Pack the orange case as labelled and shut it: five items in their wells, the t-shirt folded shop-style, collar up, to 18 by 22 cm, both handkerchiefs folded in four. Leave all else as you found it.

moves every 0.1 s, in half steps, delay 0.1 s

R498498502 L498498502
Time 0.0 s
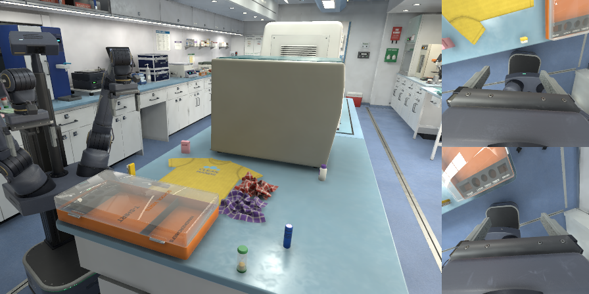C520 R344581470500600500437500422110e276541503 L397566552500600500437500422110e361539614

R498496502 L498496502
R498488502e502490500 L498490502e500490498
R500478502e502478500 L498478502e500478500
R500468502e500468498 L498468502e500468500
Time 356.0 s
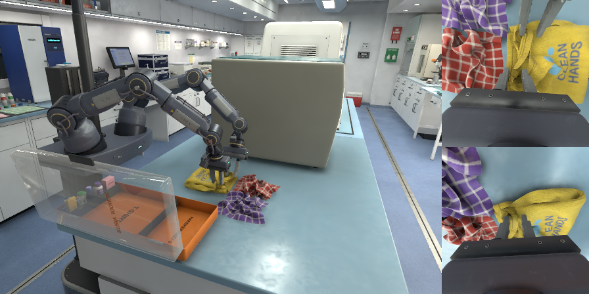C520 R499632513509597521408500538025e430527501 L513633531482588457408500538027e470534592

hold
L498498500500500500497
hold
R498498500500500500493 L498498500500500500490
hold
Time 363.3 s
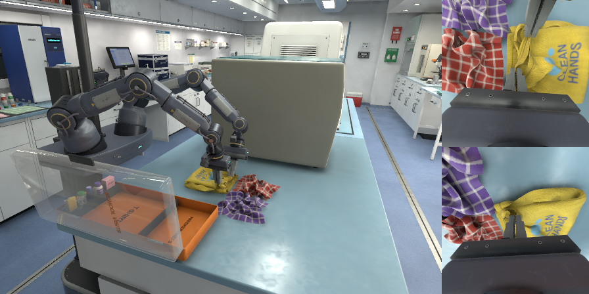C520 R499630513509597521407500537003e430526500 L513631531482588457407500538002e470533593

R519480489494500496500 L506480504500500494500
R525490486493500491500 L512486503499500488500
R527496486491500489500 L516490501499500484500
R527498486491500489500 L516496499499498486500
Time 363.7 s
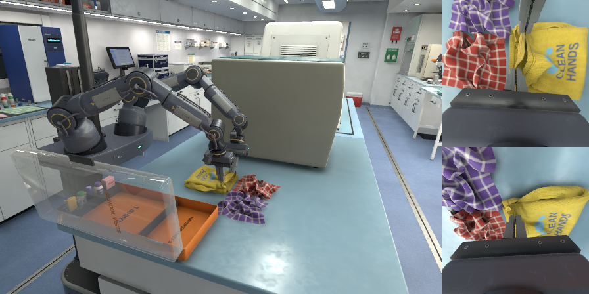C520 R504626510513598517407506537003e430526502 L515627532488589456408506538002e469529594

R523506487 L514504499
R519516491498500496500 L514512499500500496500
R514520493 L510518497
R508516495 L504516498
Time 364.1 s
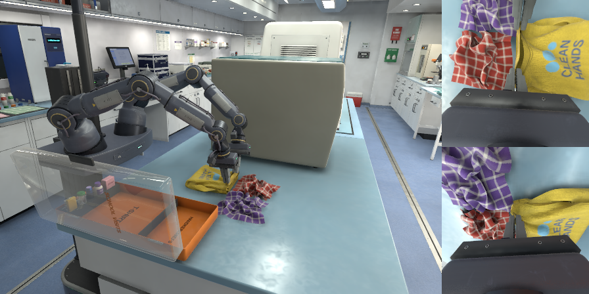C520 R509629508517598514408511537003e432531503 L519629531493590456408511538002e470532593

R504512496 L502512498
R502508500 L502508498
R500504500
hold
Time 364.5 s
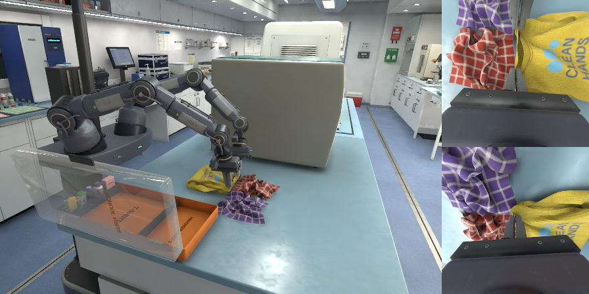C520 R511632508517598514408511537003e433534502 L520632531493590456408511537002e470534592

hold
hold
hold
R488476503 L490476503
R475452508500502502500 L477452509
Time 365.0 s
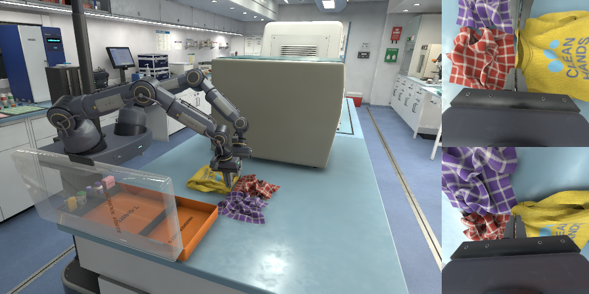C520 R510630508517598514408511537003e432532502 L519630531493590456408511537002e470532593

R457430517 L461428515500500502500
R442426524502500502500 L444424522
R430426529502500502500 L430424529
R420438531 L420438531502502504500e456424531
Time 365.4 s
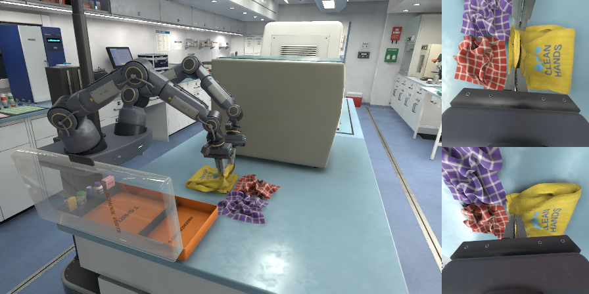C520 R497613514516598514408510538003e424513504 L506613537492589456408510537002e463515600

R414454532502500504500 L414454534e456432529
R405466536502500506500 L405466538502500504500e456438533
R401476540502500506500 L401476540502500506500e456448535
R401484540502500504500 L403486540
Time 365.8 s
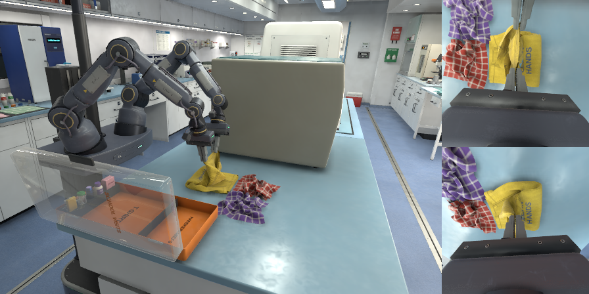C520 R479607521514598515408507538003e412498506 L489607544489590457408507537002e452500608

R401496538502500506500 L403496540502502506500
R401506540502500506500 L399506539504500506500
R405518538504500506500 L403516538504500506500
R403526538503500508500 L405526538504500506500
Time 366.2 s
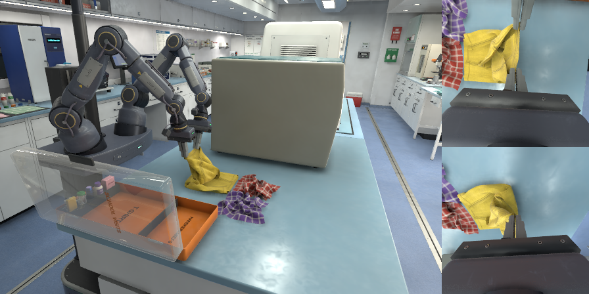C520 R458608529510598517408503538003e403490509 L467608553486590458407503538002e445494614

R407536538 L409536536
R411544536 L412544534
R426546529 L426544529500502502500
R440544522 L440544522
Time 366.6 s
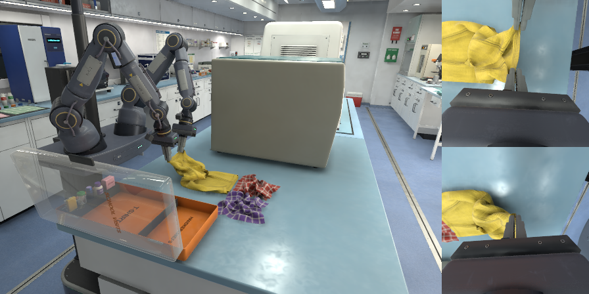C520 R438619538508598517408501538003e402490513 L448618561483590459408500538002e446495619

R459536515 L459536515
R471526510 L471526512
R484512505 L484514507
hold
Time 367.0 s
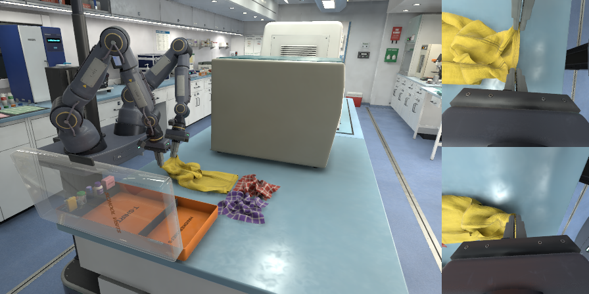C520 R433623540508598517408500538003e406492515 L443623563483590459408500538002e450500620

L498498498
hold
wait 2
R498500500 L498500500
hold
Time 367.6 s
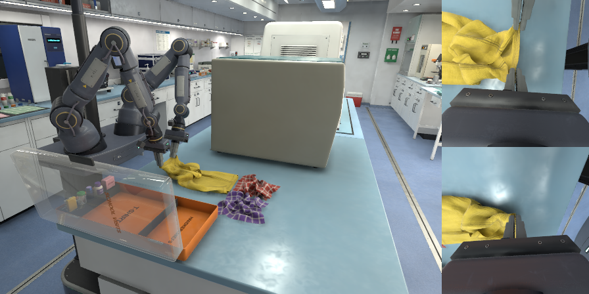C520 R433624540508598518408500538003e406492515 L443624563483590459408500538002e450500620

R500500500 L500500500
hold
hold
hold
B496500500
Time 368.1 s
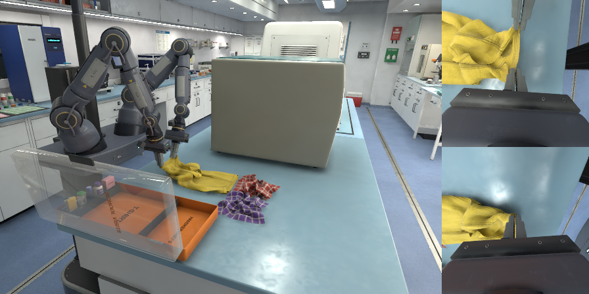C520 R433624540508598518408500538003e406492515 L443624563483590459408500538002e451500620

B483500500
R494498500 L494498500 B469500500
R490496501500500500500 B460500500
B462500500
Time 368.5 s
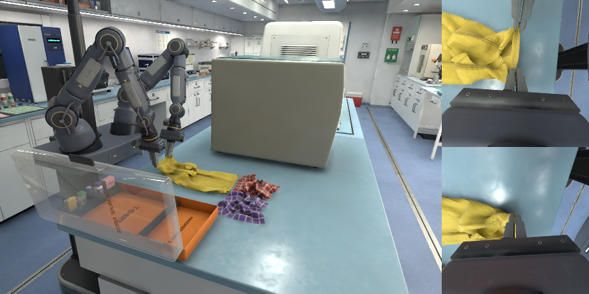C520 R422623544507598518408500538003e395492520 L432623567483590459408500538002e440500624

B471500500
hold
hold
hold
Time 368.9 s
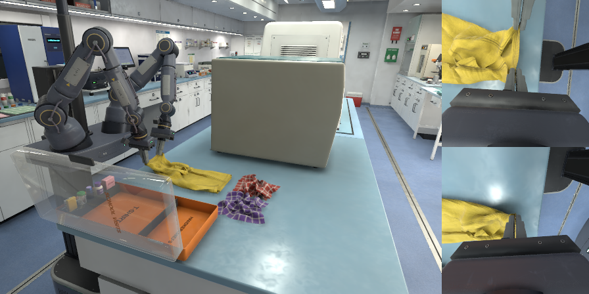C520 R416624547507598518408500538003e389493522 L425624570483590459408500538002e433500627

hold
hold
hold
R494506500 L494506502
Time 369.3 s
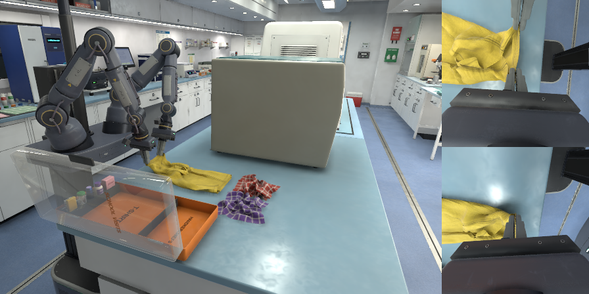C520 R416624547507598518408500538003e389493522 L425624570483590459408500538002e433500627

R490514501 L492514501
R486524505 L488524503
R484532507 L484530507
R482534505 L482534507
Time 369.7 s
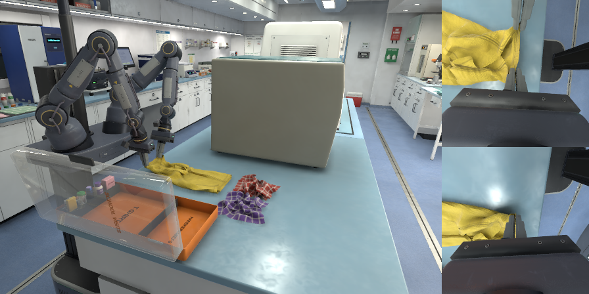C520 R414629548507598518408500538003e393496523 L423629571483590459408500538002e438505627

R484532505 L484532505
R486524503 L486524505
R490514503 L490514503
R494506502 L494506502502500498500
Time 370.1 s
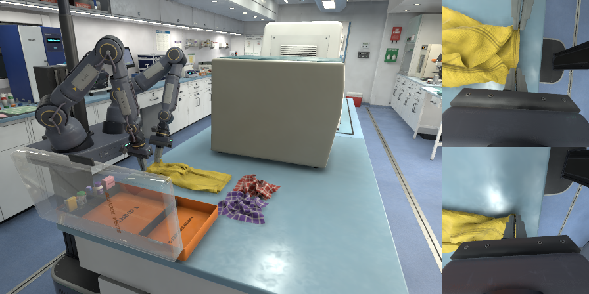C520 R411634548507598518408500538003e397500524 L421634572483590459408500538002e442511628

hold
hold
hold
R498498498500500498509 L498498500500500500510
hold
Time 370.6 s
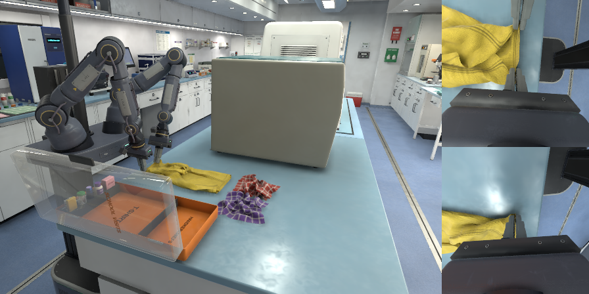C520 R411635548507598518408500538003e397501524 L421635572484590460408500538002e442511627

hold
R498500500
hold
hold
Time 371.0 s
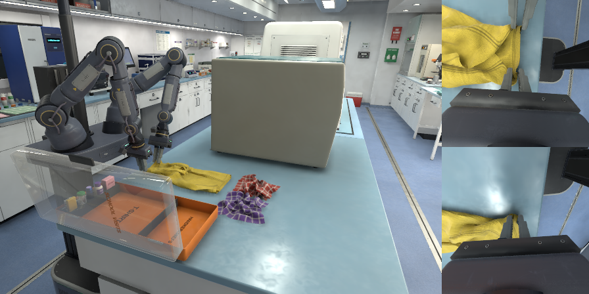C520 R411635548508598518408500538012e397501524 L421634572484590460408500538012e442511627

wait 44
R496498500500500500510 L496500500500500500510
R494498502 L494500500
R492496503500500500512 L492496503500500500512
R490488503 L490488505
R488474501500496500500 L493474512
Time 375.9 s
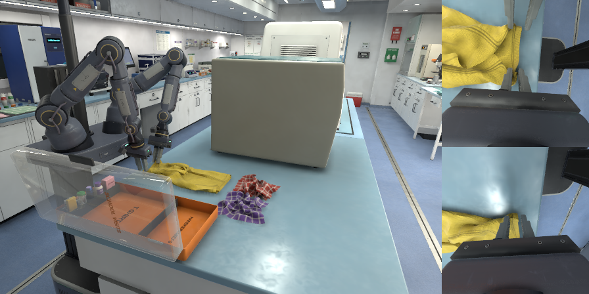C520 R410634549508598518408500538024e396499525 L420634572484590460408500538019e441510628

R490460495498492500500 L499460516
R495450492496486498500 L508450525500498500500
R496444494494478498500 L516442535502494502500
R502450494494470498503 L520448537504490504500
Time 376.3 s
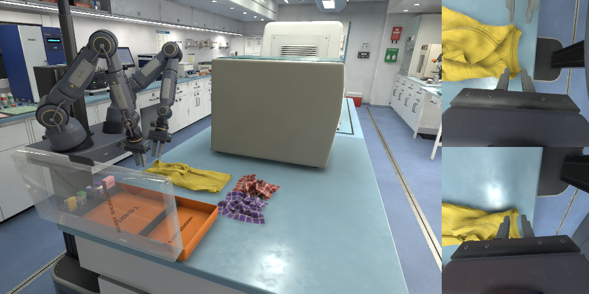C520 R409625548507598516405502531024e386491525 L421625577484590460407500537024e430499634

R510464497494466498500 L526462534506486504500
R522476497494464498500 L534474526506482506503
R528480500492462497500 L541480523506482506500
R534482500492462497500 L543484519508482507500
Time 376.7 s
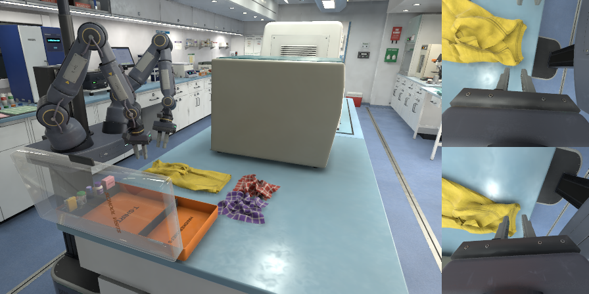C520 R412618547505599513400504505027e382488525 L428617584485591461404495526024e421492636

R536486500494464498500 L541488517508482507500
R536490500494464496500 L541490515508482507500
R534494502494464496500e514510493 L539492513506482506500
R532496504494464498500 L535494512506482504500
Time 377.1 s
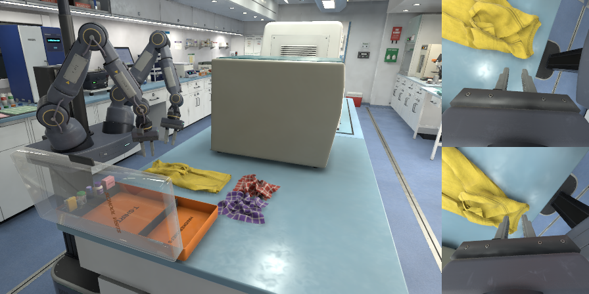C520 R421615548504599509403506477027e384489524 L437615588485592464401489512027e420491634

R532498502494464498500 L531494510506484504500
R528498504496464500500 L527494510506484504500
R528498506496462500500 L525496510506484502500
R528500504496462500500 L523498510506486502500
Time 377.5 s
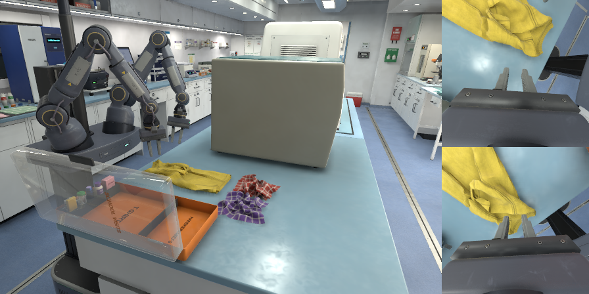C520 R428615549502600507413505451027e388492523 L444614590486593466401485499027e421491633

R528500506496464500500 L525496510506486502500e507500484
R528500506496464498500 L523496510506486504500e507500484
R528500508496462498500 L522496507504486504500e507502488
R528500508496462500500 L520498505504486502500
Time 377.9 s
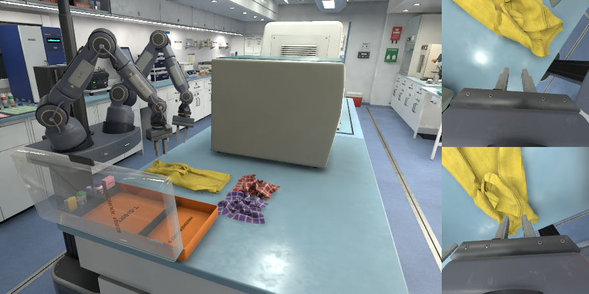C520 R434615550501600504431503428027e392495523 L450614593487594468402482488027e422491630

R528502508496464500500 L520498505506486502500
R526502508498466500500 L518498503506486504500
R522502507498470500500 L514498503504488502500
R518500505498478500500 L508498501502490502500
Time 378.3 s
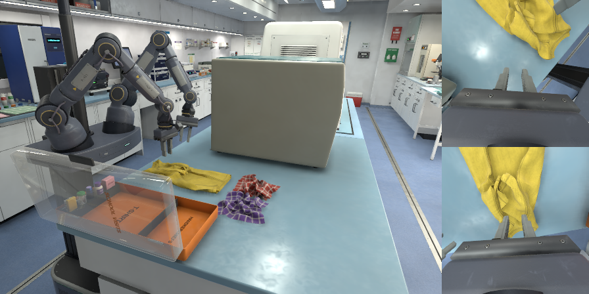C520 R440616552500600501452501412027e396499523 L455613594488595470405480477027e423491628

R512500505498482498500 L504498500502492502500
R506500502498488498500 L502500500
hold
R498498498500500500500 L498498498
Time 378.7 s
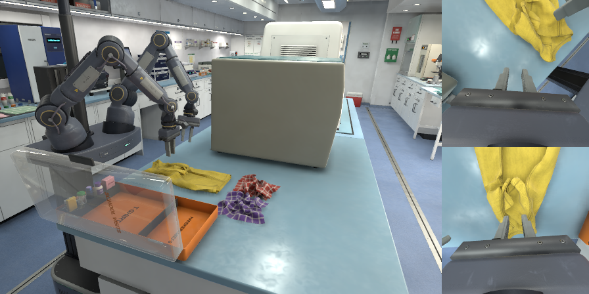C520 R443616553500600500463500407027e397501523 L456614594488595471406479473027e424492627

R498498498
hold
hold
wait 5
R516534503
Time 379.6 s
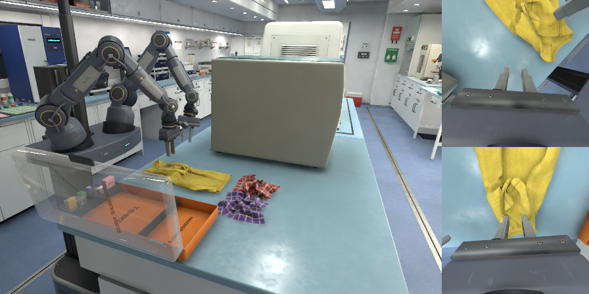C520 R443616553500600500463500407027e397501523 L456613594488595471406480473027e424492627

R534568504
R528588504 L498498500
R510582503500502500500
R498552502
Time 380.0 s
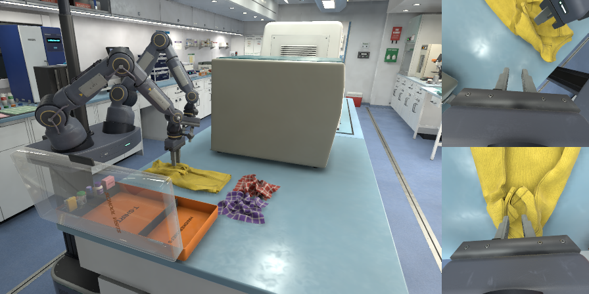C520 R449633554500600500462499407027e407513527 L456613594488595471406480473027e423492627

R498518500
hold
R498498498502500500493 L498498498
hold
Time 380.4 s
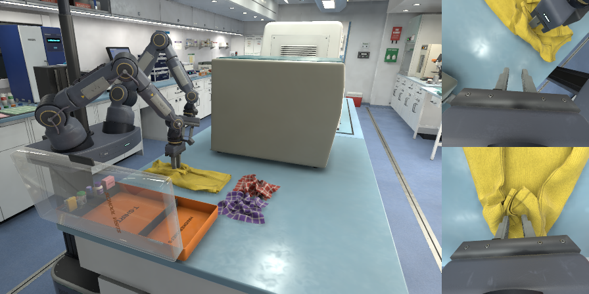C520 R449635554500600500462500408027e408515527 L456613594488595471406480473027e423492627

R498498500500500498500
hold
hold
hold
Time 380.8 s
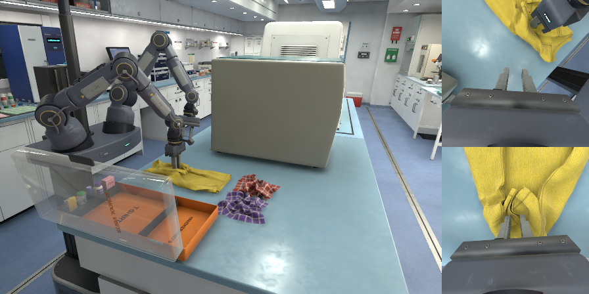C520 R449635554500600500462500408020e407515528 L456613594488595471406480473027e423492627

R496498498500500500493
hold
hold
hold
R498498500500500500495
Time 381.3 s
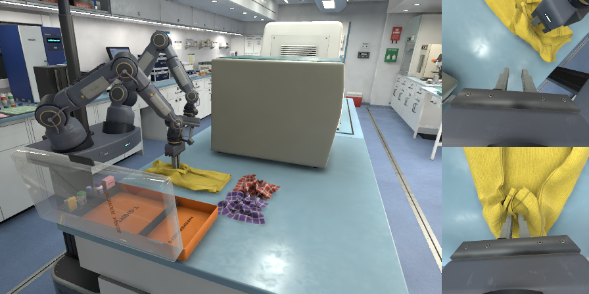C520 R448635554500600500462500408013e407515528 L456613594488595471406480473027e423492627

hold
R498498500500500500503
hold
hold
R498500498500500500495
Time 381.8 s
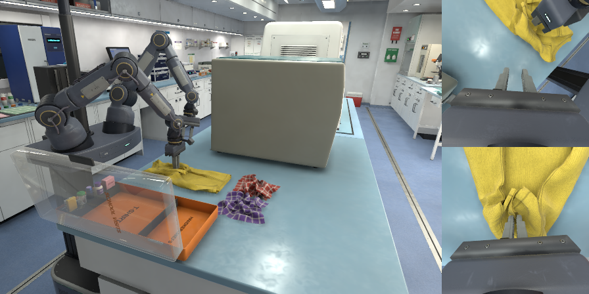C520 R449635554500600500462500408007e407515528 L456613594488595471406480473027e423492627

hold
hold
hold
hold
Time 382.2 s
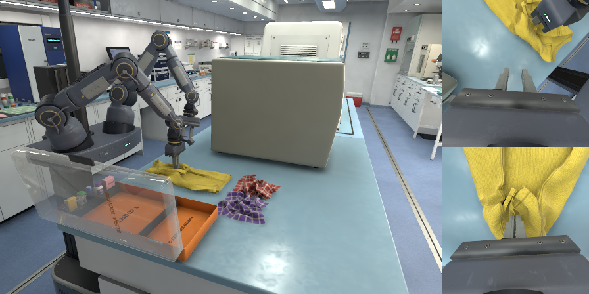C520 R449635554500600500462500408002e408515528 L456613594488595471406480473027e423492627

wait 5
R496482500
R492466497
R488450495
R485440491
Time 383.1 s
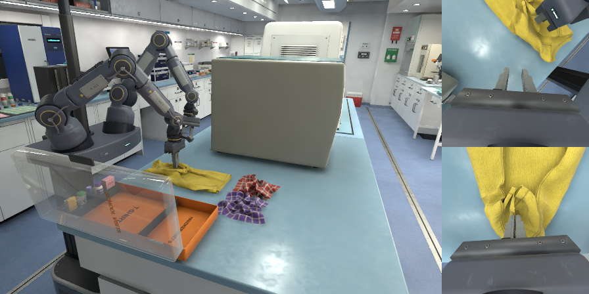C520 R447627553500600500462500408002e405510526 L456613594488595471406480473027e423492627

R479438485e470458470
R473442476e468460466
R472448468
R468452464
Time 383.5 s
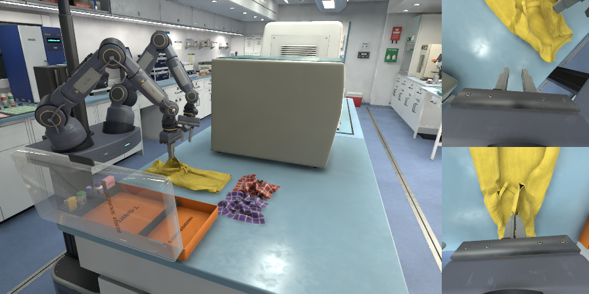C520 R443616549500600500462500408002e397500520 L456613594488595471406480473027e423492627

R465460458
R463470451
R463478447
R463482445
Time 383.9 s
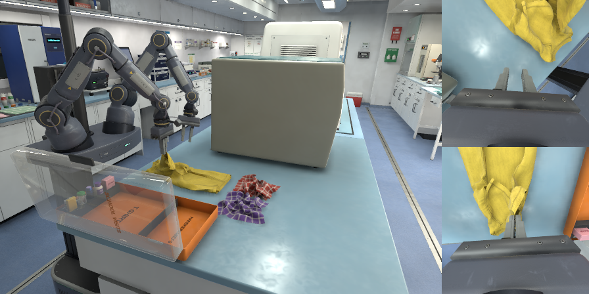C520 R435609539500600500462500408002e389493512 L456613594488595471406480473027e423492627

R462486443
R463492445
R464502444504498498500
R465512446506500498500
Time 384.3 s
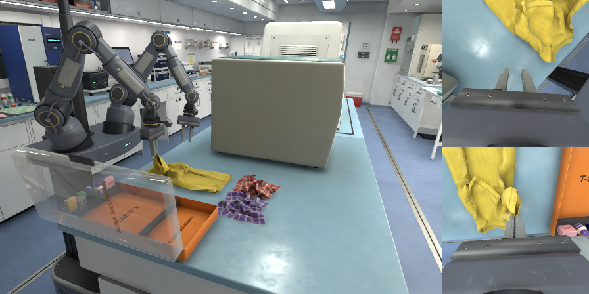C520 R428608527501600501463501407002e382489504 L456613594488595471406480473027e423492627

R467520448506500496500
R469528450506500496500
R473532450506500496500
R475536454506500498500
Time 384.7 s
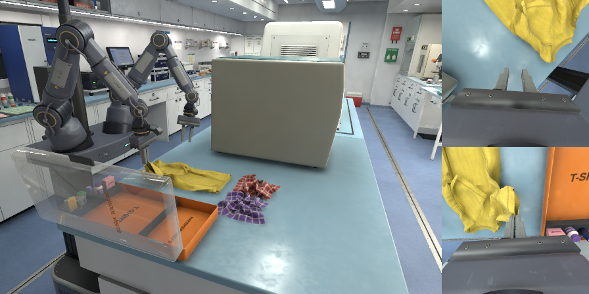C520 R422614516503600506463507408002e379490495 L456613594488595471406480473027e423492627

R479536461506500498500
R484532469
R487524479502500498500
R491518485
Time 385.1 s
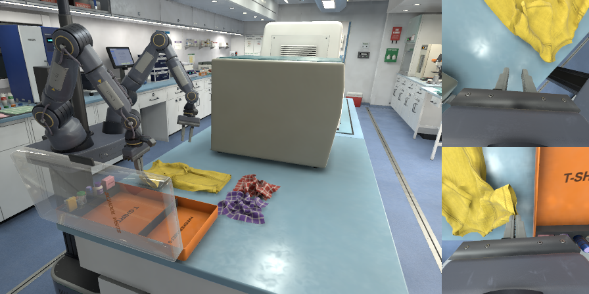C520 R418621509504599510463510408002e381494489 L456613594488595471406480473027e423492627

R495510492
hold
hold
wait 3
L499500478504498498500
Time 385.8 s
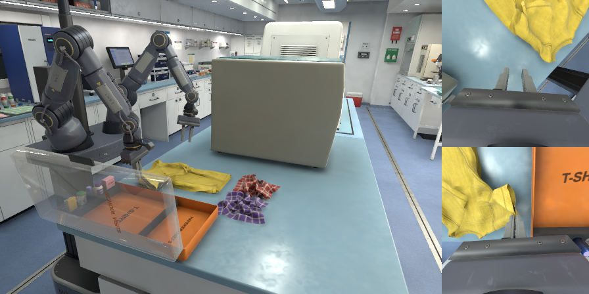C520 R418622508504599510463510408002e381495489 L456613594488595471406480473027e423492627

L503502454506498498500
L504506432508498499500
L507512416508496497500
R498500500 L508518410510496497500
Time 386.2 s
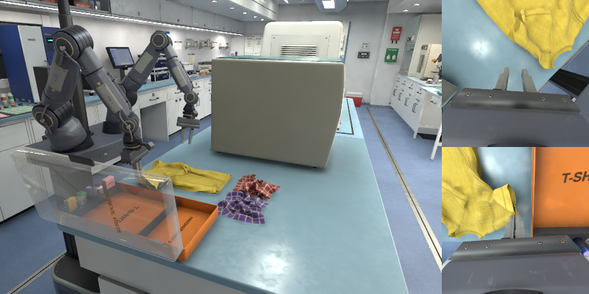C520 R418622508504599510463510408002e381494489 L457614582489596475406482470027e426493616

L508520412510496497500
L508526412510496495500
L508532414510494495500
L509540418510494497500
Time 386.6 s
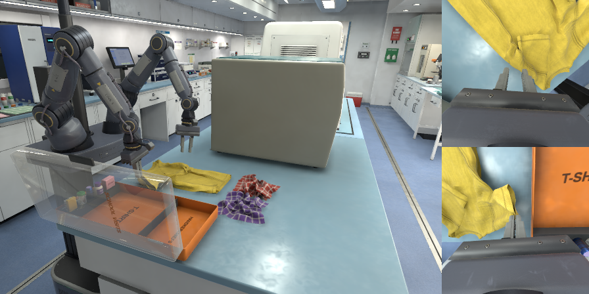C520 R418622508504599510463510408002e381495489 L459620563493598483407487466027e429497596

L511548429510496497497
L505554450508496497500
L500554474506496496500
L499546490
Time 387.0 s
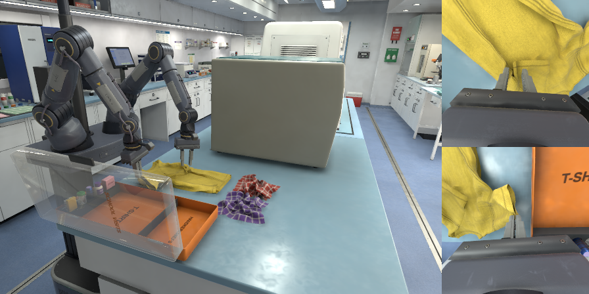C520 R418622508504599510463510408002e381494489 L461631550495599490408492462027e432507580

L498534496
L498518500
hold
hold
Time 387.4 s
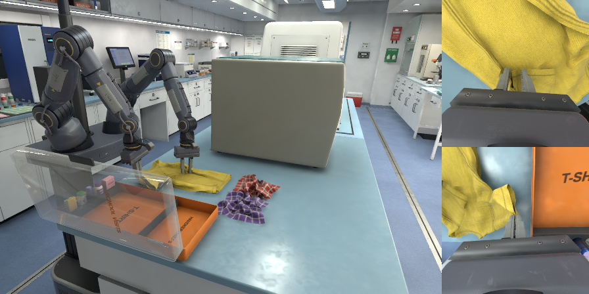C520 R418622508504599510463510408002e381494489 L461638548496599491408493461024e434511578

L498498502500500500492
hold
L500498502
hold
hold
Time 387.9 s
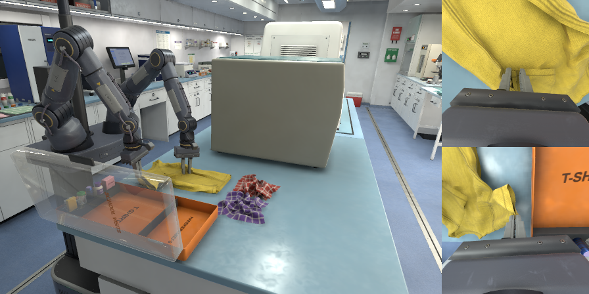C520 R418622508504599510463510408002e381495489 L461637549496599491408493461016e434511578

hold
L498498500500500500494
hold
hold
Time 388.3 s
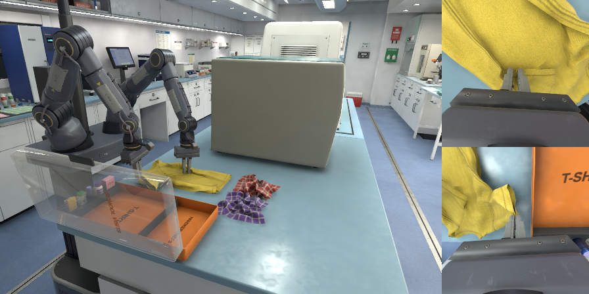C520 R418622508504599510463510408002e381495489 L461637548496599491408492461010e434510578

L498500502
L498500502500500498496
hold
hold
hold
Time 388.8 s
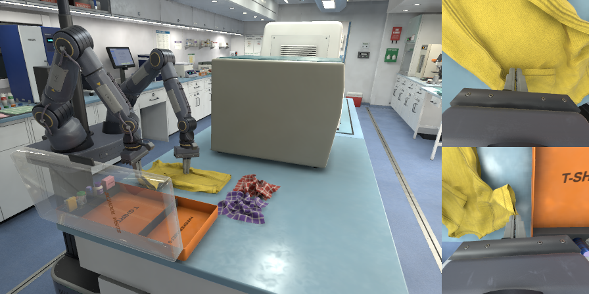C520 R418622508504599510463510408002e381495489 L461638549497600491408493461003e433510578

L498498502500500500495
hold
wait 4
L498498500
L496490498
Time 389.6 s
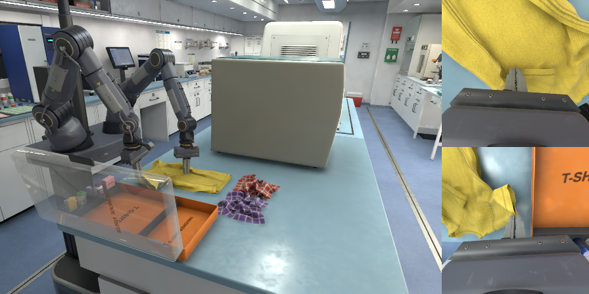C520 R418622508504599510463510408002e381495489 L461637549496600491408493461002e433510578

L490482495498502500500
L481484489496506502500
L473490480494510502500
L468498476494512502500
